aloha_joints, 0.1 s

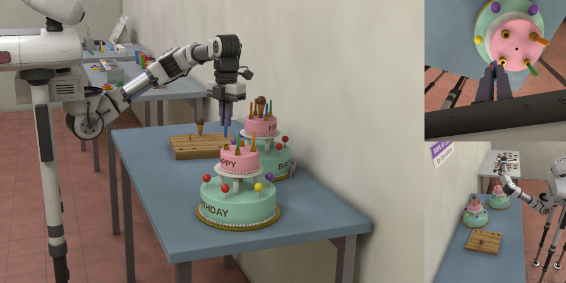R joints -11 118 77 87 62 103 64, 630 -311 282, 0 0 -100, 56 -83 -1, 7. Torso joints 551. Base. Camera 148 -1759 709, 28 91 -30, 96 -29 0
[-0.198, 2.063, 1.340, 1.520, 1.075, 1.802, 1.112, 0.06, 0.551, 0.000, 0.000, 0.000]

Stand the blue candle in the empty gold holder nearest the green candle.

[-0.150, 2.061, 1.359, 1.496, 1.084, 1.792, 1.096, 0.00, 0.551, 0.000, 0.000, 0.000]
